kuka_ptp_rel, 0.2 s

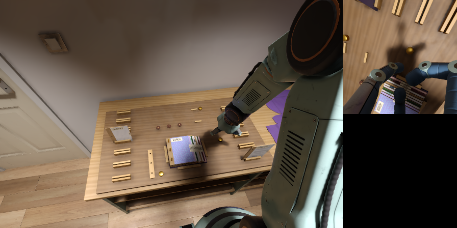R joints 12 24 132 -45 3 -138, 418 -103 126, 28 -11 -95, -94 16 -30, 9, tips 0 0 147, 16 9 109, -16 9 109. Torso joints 319. Base. Head -9 52. Camera 43 198 765, 61 -9 -78, -15 -99 0

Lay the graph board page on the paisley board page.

PTP_REL {A1 8.77, A2 -2.49, A3 5.28, A4 5.21, A5 -11.59, A6 -12.37}
GRIP(9.8)
